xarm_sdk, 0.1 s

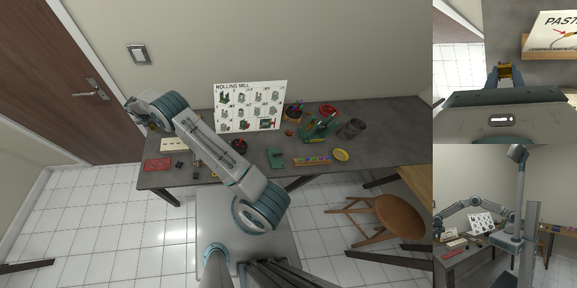R 590 491 878, 29 4 -96, 8 -100 -1, 28. Base. Camera -7 146 1565, 53 -4 -85, -8 -100 0
arm.set_servo_cartesian([589.6, 491.1, 877.6, -179.1, -17.1, 4.5])
arm.set_gripper_position(215)
base.move(0.0, 0.0, 0.0)

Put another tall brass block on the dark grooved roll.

arm.set_servo_cartesian([586.5, 449.7, 925.4, -179.1, -16.6, -0.5])
arm.set_gripper_position(10)
base.move(-0.1, 0.0, 0.0)
